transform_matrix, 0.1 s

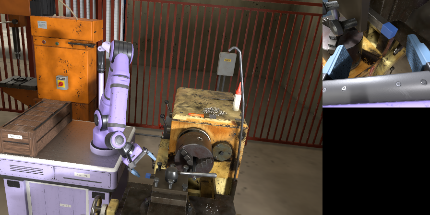R 520 -446 1107, 70 18 -69, -60 -37 -71, 94. Camera 652 -1535 1810, -7 93 -35, 99 10 8
matrix: 0.382 -0.599 0.704 0.520 -0.912 -0.368 0.182 -0.446 0.150 -0.712 -0.686 1.107; gripper: 0.094

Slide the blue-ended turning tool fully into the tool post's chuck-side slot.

matrix: 0.205 -0.574 0.793 0.522 -0.975 -0.188 0.117 -0.446 0.082 -0.797 -0.598 1.109
